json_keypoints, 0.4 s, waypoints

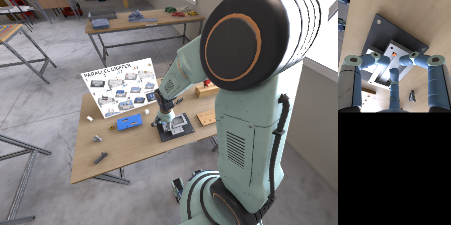R 365 94 67, 0 0 -100, 100 1 0, 20, tips 0 -18 132, 16 9 133, -16 9 133. Base. Camera 41 186 658, 55 -19 -81, -32 -95 0
{"arm": {"points": [364.4, 93.2, 186.9, 344.6, 93.6, 66.8, 384.9, 93.8, 67.0], "thumb": [0.0, -18.0, 132.4], "index": [15.8, 9.0, 132.7], "middle": [-15.8, 9.1, 132.8]}, "base": [0.0, 0.0, 0.000]}

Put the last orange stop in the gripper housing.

{"arm": {"points": [352.3, -45.5, 197.4, 332.3, -45.2, 77.4, 372.6, -45.0, 77.4], "thumb": [0.0, -18.4, 133.1], "index": [15.9, 9.2, 132.7], "middle": [-15.9, 9.2, 132.7]}, "base": [-0.1, 0.2, 0.000]}
